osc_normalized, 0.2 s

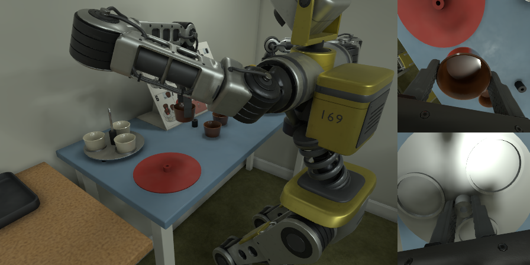R 377 -353 69, 1 0 -100, 88 48 1, 22. L 314 177 162, 0 0 -100, 90 -44 0, 66. Base. Camera -249 646 463, 65 -60 -46, -68 -73 0

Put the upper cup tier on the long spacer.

[0.003, 0.017, 0.177, 0.000, 0.000, 0.000, 1.00, 0.000, 0.000, 0.000, 0.000, 0.000, 0.000, -0.13, 0.000, 0.000, 0.000]
